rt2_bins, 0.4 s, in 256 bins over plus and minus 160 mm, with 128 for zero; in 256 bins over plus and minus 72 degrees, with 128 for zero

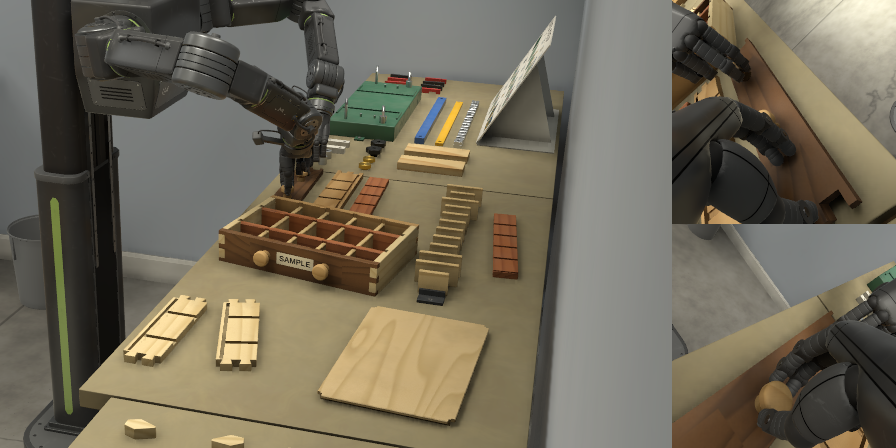R 382 -53 35, 1 -2 -100, -32 95 -2, 18, tips 14 25 104, 20 57 105, 4 56 105, -8 34 50, -18 33 45. L 379 120 26, 0 6 -100, 0 100 6, 39, tips 13 -13 105, 20 -64 106, 5 -65 105, -8 -34 55, -18 -32 50. Base. Camera 883 -1866 720, -20 91 -38, 97 23 4

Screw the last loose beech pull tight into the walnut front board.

0 125 129 128 128 129 96 244 127 130 126 128 127 128 128 127 127 128 129 126 128 129 126 128 128 128 128 128 128 129 128 128 128 128 128 128 128 128 128 128 128 128 128 128 128 128 128 128
